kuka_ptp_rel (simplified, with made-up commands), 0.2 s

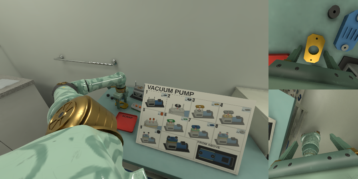R joints 117 39 -102 112 -108 102 -142, 448 -157 1024, 0 0 -100, 0 -100 0, 110. L joints 130 117 -125 99 107 -103 -34, 252 627 864, 0 1 -100, 80 60 1, 73. Torso joints 298. Base. Head 67 33. Camera 117 82 1354, 33 77 -55, 92 -39 0

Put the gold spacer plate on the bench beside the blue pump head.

L: GRIP(83.4)
